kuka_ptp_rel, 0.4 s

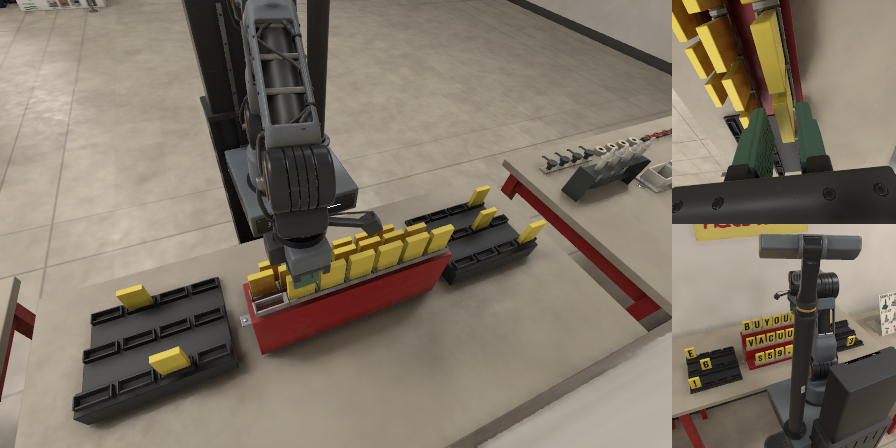R joints 11 11 103 0 66 -99, 470 -81 224, 0 0 -100, 100 -4 0, 23. Torso joints 473. Base. Camera 730 -173 658, -57 32 -76, 42 91 6

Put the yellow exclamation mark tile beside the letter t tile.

PTP_REL {A1 -6.80, A2 -4.77, A3 0.75, A4 -0.03, A5 4.04, A6 6.79}
GRIP(32.1)
